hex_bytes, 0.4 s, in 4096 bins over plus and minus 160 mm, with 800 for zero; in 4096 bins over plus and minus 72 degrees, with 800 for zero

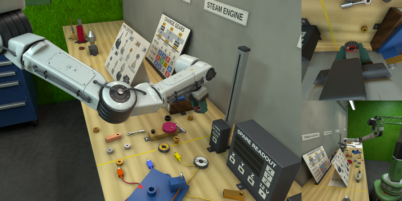R 202 582 859, 32 93 21, -56 1 83, 42. Base. Camera 683, 0 54 84, 100 0 0

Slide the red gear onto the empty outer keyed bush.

9D3C556DC7728076B2A6E800800800
